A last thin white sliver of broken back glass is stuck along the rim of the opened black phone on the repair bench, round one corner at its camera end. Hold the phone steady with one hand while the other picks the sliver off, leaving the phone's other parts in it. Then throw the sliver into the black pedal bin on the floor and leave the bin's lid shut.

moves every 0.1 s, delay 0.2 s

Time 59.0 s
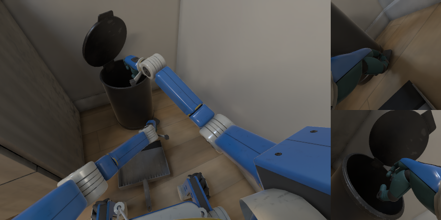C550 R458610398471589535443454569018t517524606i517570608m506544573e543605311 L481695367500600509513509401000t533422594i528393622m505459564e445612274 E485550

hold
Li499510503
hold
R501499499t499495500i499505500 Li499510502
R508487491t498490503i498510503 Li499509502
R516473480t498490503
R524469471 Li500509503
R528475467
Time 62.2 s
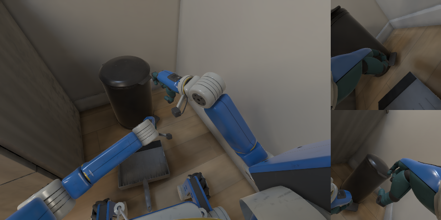C550 R495598352471589535443454569033t515513609i515580611m506544574e577620286 L483661345499600505513505401000t533422594i529390621m505459564e423617262 E485550

hold
hold
hold
R500498499
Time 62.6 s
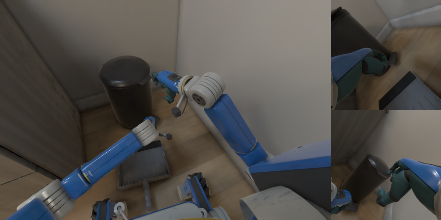C550 R495598352471589535443454569033t515513609i515580611m506544574e577620286 L483660345499600505513505401000t533422594i529390621m505459564e423617262 E485550

hold
hold
hold
hold
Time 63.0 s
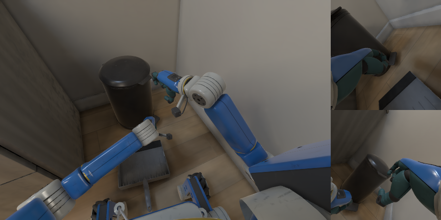C550 R495598352471589535443454569033t515513609i515580611m506544574e577620286 L483660345499600505513505401000t533422594i529390621m505459564e423617262 E485550

hold
hold
hold
hold
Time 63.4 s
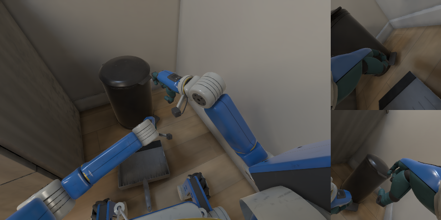C550 R495598352471589535443454569033t515513609i515580611m506544574e577620286 L483660345499600505513505401000t533422594i529390621m505459564e423617262 E485550

done
